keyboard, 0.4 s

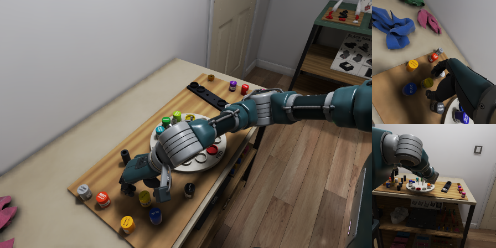R -120 537 285, 0 100 0, -99 0 13, 48, tips 15 15 124, 23 78 125, 6 78 125, -10 40 66, -21 39 60. Base. Camera 609, -1 71 71, 100 1 0

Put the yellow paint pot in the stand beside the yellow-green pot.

> f23 s1 j1 x27 thumb 0 13 0 index 0 -15 0 middle 0 -15 0
